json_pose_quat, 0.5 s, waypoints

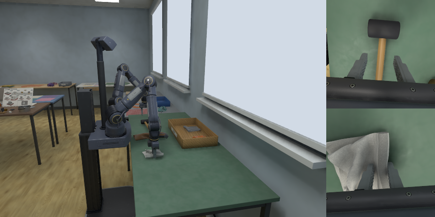R 326 -320 15, 0 5 -100, 6 -100 -5, 25. L 338 381 122, 0 0 -100, 99 11 0, 51. Base. Camera 144 -1588 688, 19 95 -25, 98 -19 0
{"right": {"position": [0.326, -0.320, 0.015], "rotation": [0.026, -0.999, -0.031, 0.001], "gripper": 0.025}, "left": {"position": [0.338, 0.381, 0.122], "rotation": [0.002, -0.667, -0.745, 0.001], "gripper": 0.051}, "base": [0.000, 0.000, 0.000]}

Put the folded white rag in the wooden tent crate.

{"right": {"position": [0.326, -0.314, 0.014], "rotation": [0.031, -0.999, -0.030, -0.001], "gripper": 0.013}}
